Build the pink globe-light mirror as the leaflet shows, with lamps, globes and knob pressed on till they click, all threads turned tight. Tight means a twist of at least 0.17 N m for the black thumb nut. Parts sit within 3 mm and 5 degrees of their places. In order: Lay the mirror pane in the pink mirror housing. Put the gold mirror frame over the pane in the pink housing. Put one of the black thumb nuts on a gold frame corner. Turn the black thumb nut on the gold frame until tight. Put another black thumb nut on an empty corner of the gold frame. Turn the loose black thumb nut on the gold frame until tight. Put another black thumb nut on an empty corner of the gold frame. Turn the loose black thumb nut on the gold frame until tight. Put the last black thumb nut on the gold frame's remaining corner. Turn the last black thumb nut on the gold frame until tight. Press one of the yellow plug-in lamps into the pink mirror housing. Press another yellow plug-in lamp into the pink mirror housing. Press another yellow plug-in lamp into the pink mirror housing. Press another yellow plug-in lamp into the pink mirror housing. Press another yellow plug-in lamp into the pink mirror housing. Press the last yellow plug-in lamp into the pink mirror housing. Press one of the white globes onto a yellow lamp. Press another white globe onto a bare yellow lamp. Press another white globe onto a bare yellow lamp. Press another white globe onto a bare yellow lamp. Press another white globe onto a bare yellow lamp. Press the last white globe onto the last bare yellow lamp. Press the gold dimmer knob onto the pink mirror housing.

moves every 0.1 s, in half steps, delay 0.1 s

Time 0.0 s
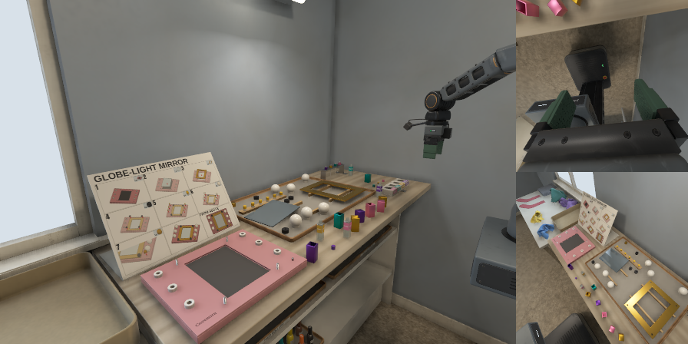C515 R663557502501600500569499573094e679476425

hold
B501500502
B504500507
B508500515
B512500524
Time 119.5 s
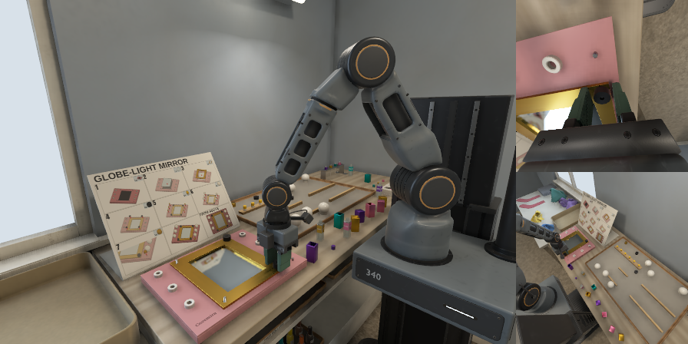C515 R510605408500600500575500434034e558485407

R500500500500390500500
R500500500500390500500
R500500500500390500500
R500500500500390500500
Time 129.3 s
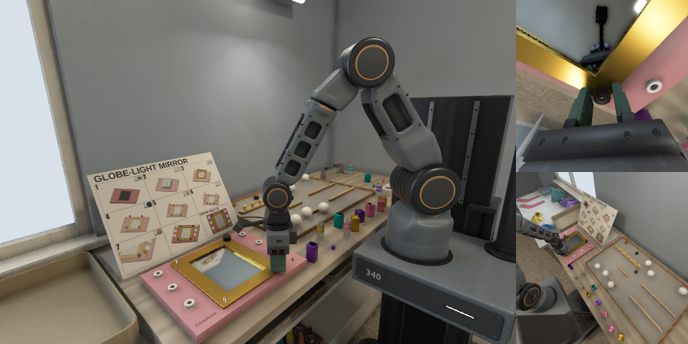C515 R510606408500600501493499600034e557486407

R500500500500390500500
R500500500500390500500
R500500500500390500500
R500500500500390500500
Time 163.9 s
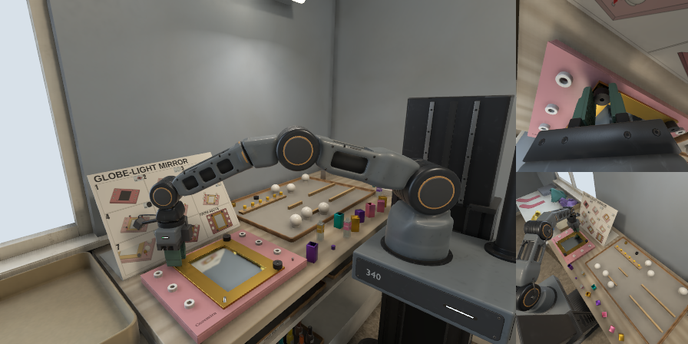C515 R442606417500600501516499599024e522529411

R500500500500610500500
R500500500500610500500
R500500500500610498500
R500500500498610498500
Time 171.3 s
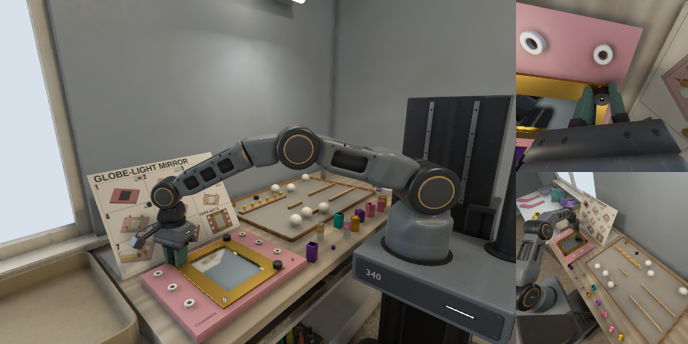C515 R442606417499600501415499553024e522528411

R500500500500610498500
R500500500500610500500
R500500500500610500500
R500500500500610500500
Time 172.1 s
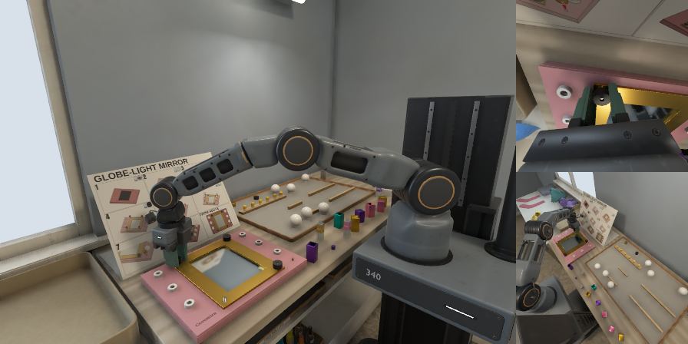C515 R442606417501600501553499585024e522529411

R500500500500610500500
R500500500500610498500
R500500500500610498500
R500500500500610498500
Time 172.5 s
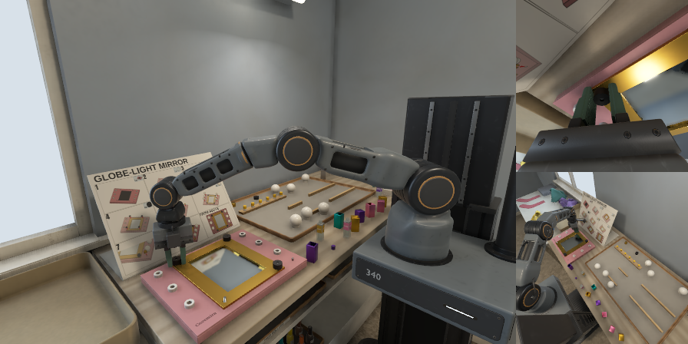C515 R442606417501600500598499522023e522529411

R500500500500610498500
R500500500500610498500
R500500500500610498500
R500500500498610498500
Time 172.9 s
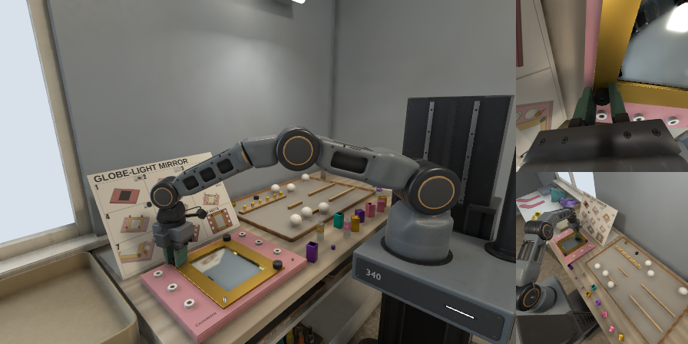C515 R442606417500600500584500446023e522529411

R500500500498610498500
R500500500498604498500
R500500500498566498500
R500500500498526498500
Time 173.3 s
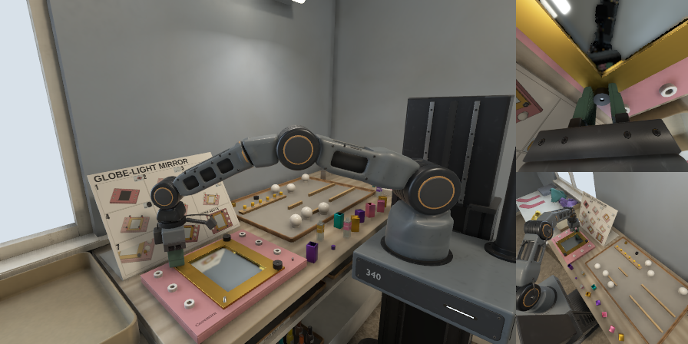C515 R442606417499600500516500401024e522529411

hold
hold
R500500500500500500510
hold
hold
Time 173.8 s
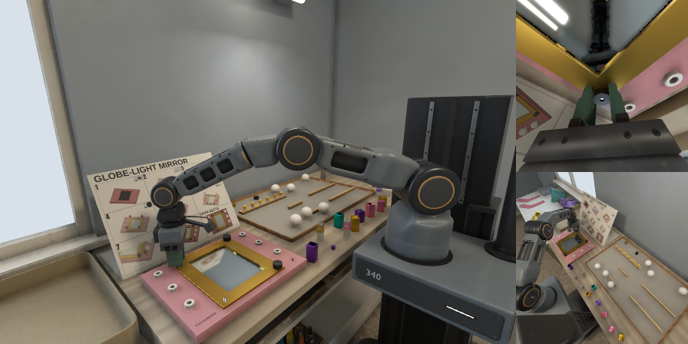C515 R442606417500600500511500401024e522529411

hold
R500500500500492500500
R500500500500456500500
R500500500500416500500
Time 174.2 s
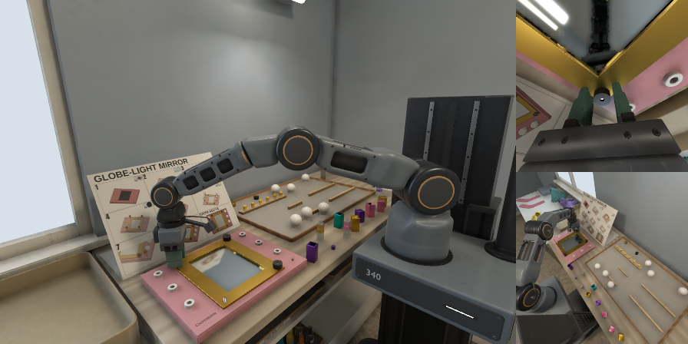C515 R442606417500600500516500401034e522529411

R502500500498396500500
R502500500498390500500
R500500500500390502500
R500500500500390502500
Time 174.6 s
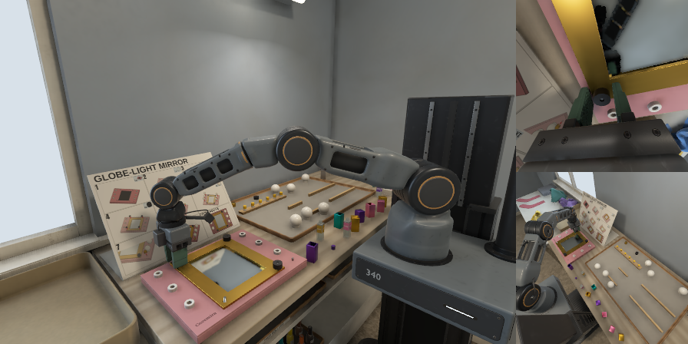C515 R442606417501600499579499438034e522529411

R500500500500390500500
R500498500500390500500
R500500500500390500500
R500500500500390502500
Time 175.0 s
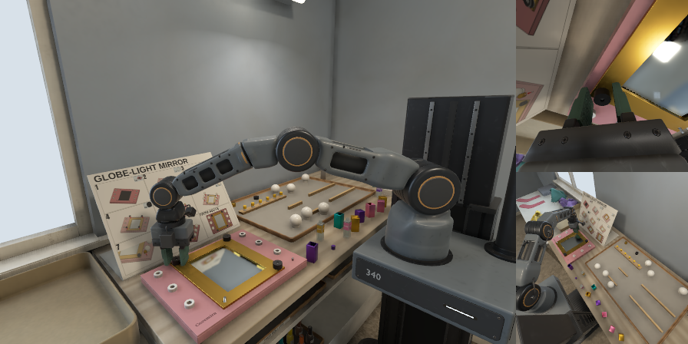C515 R442606417501600500599499512034e522530411

R500500500500390502500
R500500500500390500500
R500500500500390500500
R500500500500390500500
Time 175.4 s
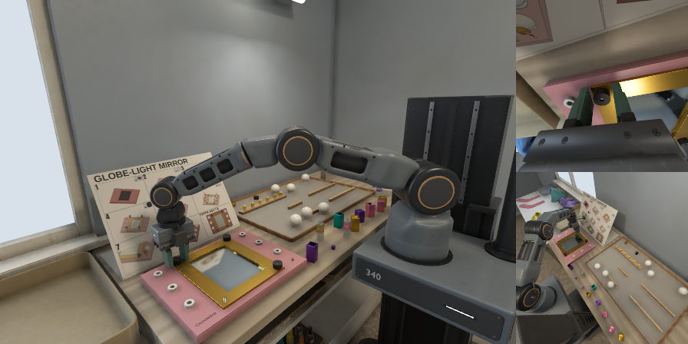C515 R442606417501600501561499579034e522530411

R500498500500390500500
R500500500500390500500
R500500500500390500500
R500500500500390502500
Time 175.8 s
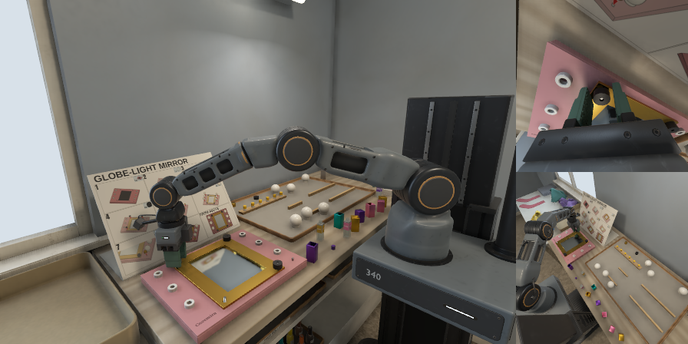C515 R442606417500600501487499599034e522529411

R500500500498390502500
R500500500500390500500
R500500500500390500500
R500500498500390500500
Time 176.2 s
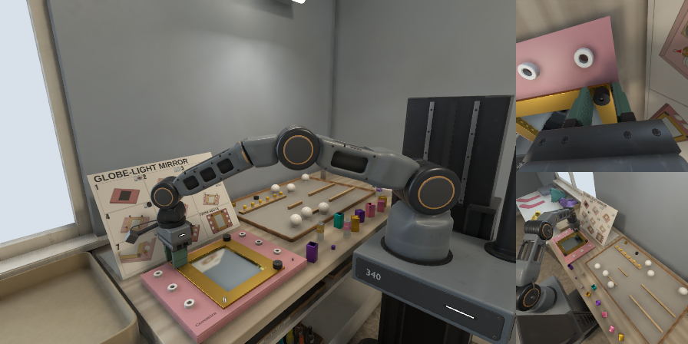C515 R442606417500600501420499560034e522529411

R500500500500392502500
R500500500500392502500
R500498500500390500500
R500498500500390500500
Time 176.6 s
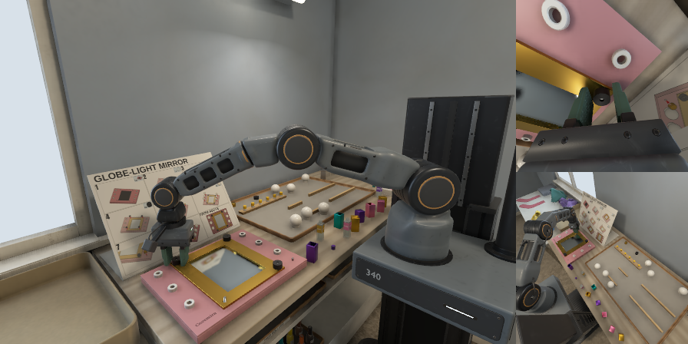C515 R442606417499600500400499497034e522528411

R500500500500390500500
R500500500500390502500
R500500500500390502500
R500500500500398500500
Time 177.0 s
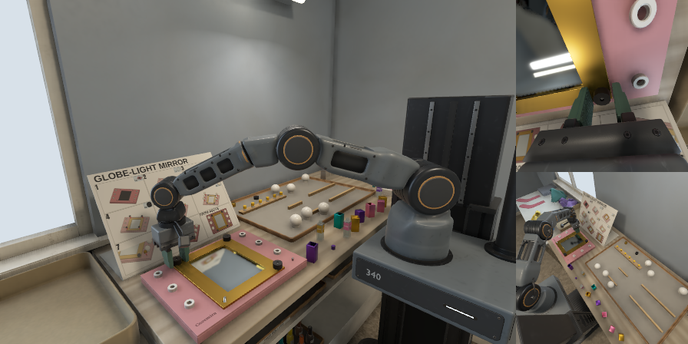C515 R442606417499600500432500426034e522529411

R500500500500434500500
R500500500500472500500
hold
hold
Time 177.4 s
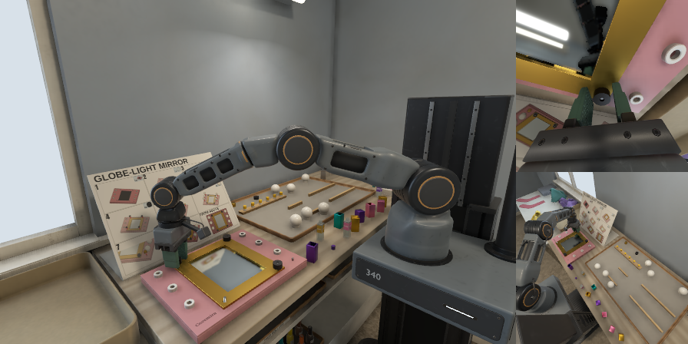C515 R442606417500600500476500403034e522529411

R500500500500502500484
hold
hold
hold
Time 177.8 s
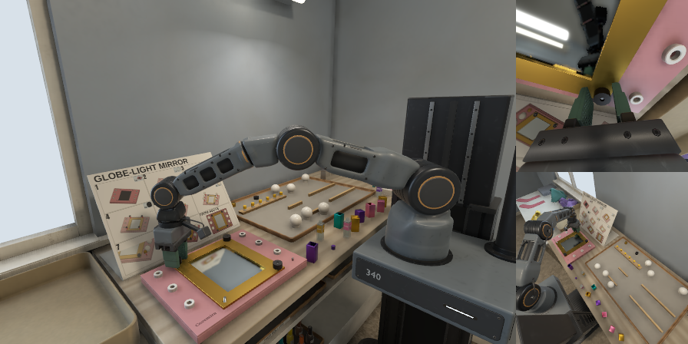C515 R442606417500600500475500403028e522529411

hold
hold
R500500500500508500493
R500500500500544500504
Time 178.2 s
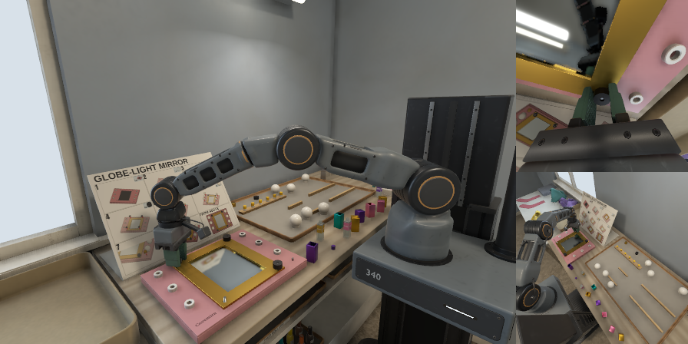C515 R442606417500600500473500404024e522529411

R500500500500584500500
R500500500500608500500
R500500500500612498500
R500500500500612498500
